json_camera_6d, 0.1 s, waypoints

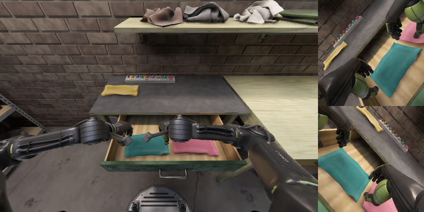R 26 159 530, 2 76 65, -26 -63 74, 41, tips 15 19 124, 21 74 125, 4 75 125, -13 75 122, -28 77 109. L -161 163 528, -3 75 66, -29 63 -72, 41, tips 15 -19 124, 21 -75 125, 4 -75 125, -13 -75 122, -28 -77 109. Base. Head 0 45. Camera 1279, 0 -71 -71
{"right": {"position": [0.026, 0.159, 0.530], "rotation": [-0.965, 0.181, -0.188, -0.260, -0.625, 0.736], "gripper": 0.041, "thumb": [0.015, 0.019, 0.124], "index": [0.021, 0.074, 0.125], "middle": [0.004, 0.075, 0.125], "ring": [-0.013, 0.075, 0.122], "little": [-0.028, 0.077, 0.109]}, "left": {"position": [-0.161, 0.163, 0.528], "rotation": [0.956, 0.213, -0.201, -0.291, 0.629, -0.721], "gripper": 0.041, "thumb": [0.015, -0.019, 0.124], "index": [0.021, -0.075, 0.125], "middle": [0.004, -0.075, 0.125], "ring": [-0.013, -0.075, 0.122], "little": [-0.028, -0.077, 0.109]}, "base": [0.000, 0.000, 0.000], "head": [-0.001, 0.786]}

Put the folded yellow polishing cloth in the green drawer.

{"right": {"position": [0.026, 0.109, 0.532], "rotation": [-0.966, 0.175, -0.192, -0.259, -0.615, 0.745], "gripper": 0.041, "thumb": [0.015, 0.018, 0.124], "index": [0.021, 0.074, 0.125], "middle": [0.004, 0.074, 0.125], "ring": [-0.013, 0.075, 0.122], "little": [-0.028, 0.077, 0.109]}, "left": {"position": [-0.168, 0.112, 0.533], "rotation": [0.956, 0.210, -0.204, -0.291, 0.615, -0.733], "gripper": 0.041, "thumb": [0.015, -0.019, 0.124], "index": [0.021, -0.075, 0.125], "middle": [0.004, -0.075, 0.125], "ring": [-0.013, -0.075, 0.122], "little": [-0.028, -0.077, 0.109]}, "base": [0.000, 0.001, 0.000], "head": [-0.003, 0.785]}
